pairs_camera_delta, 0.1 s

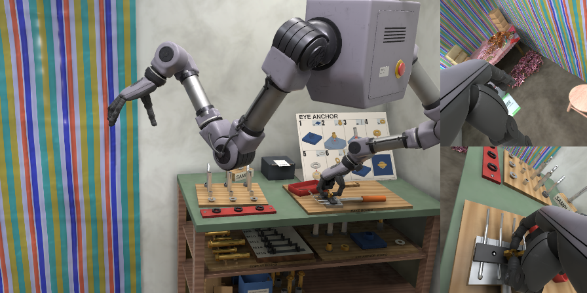R 411 190 1793, -3 96 27, -95 -11 28, 2, tips 15 33 107, 22 57 108, 5 44 64, -12 41 57, -27 38 52. L -252 -73 1384, -7 95 31, 100 4 8, 96, tips 15 12 123, 26 -105 124, 5 -106 125, -16 -106 122, -40 -102 103. Base. Camera 704, 3 -96 -28

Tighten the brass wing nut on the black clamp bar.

R: position x=+2 y=+6 z=+1 rotation rx=-0.4 ry=+25.5 rz=+7.1 grip=-2 thumb thumb_x=+5 thumb_y=+24 thumb_z=-13 index index_x=-2 index_y=-21 index_z=-15 middle middle_x=+0 middle_y=+1 middle_z=-1 ring ring_x=+0 ring_y=+0 ring_z=+0 little little_x=+0 little_y=+0 little_z=-1 | L: position x=-1 y=-1 z=+0 rotation rx=-0.1 ry=+0.0 rz=+0.1 | base forward=+0 left=+0 turn_left=+0.0
